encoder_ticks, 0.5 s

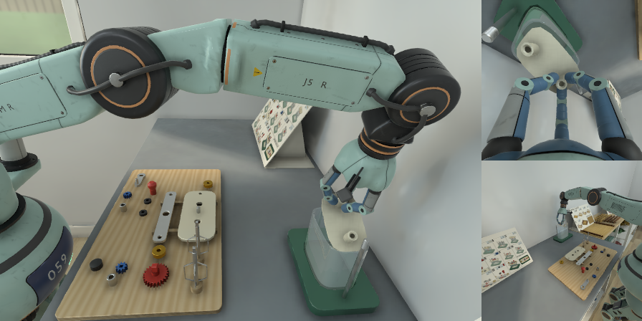R joints 9 61 31 19 86 -117, 688 -30 183, 1 32 -95, -29 91 30, 13, tips 0 -14 147, 12 7 146, -13 8 146. Torso joints 313. Base. Camera 442 -410 492, 9 86 -49, 100 -8 4
2151,2738,2402,2265,3028,712,13,0,-14,147,12,7,146,-13,8,146,313,0,0,2048

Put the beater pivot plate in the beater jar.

2151,2739,2424,2265,3006,705,0,0,-4,142,2,1,141,-3,1,140,313,0,0,2048
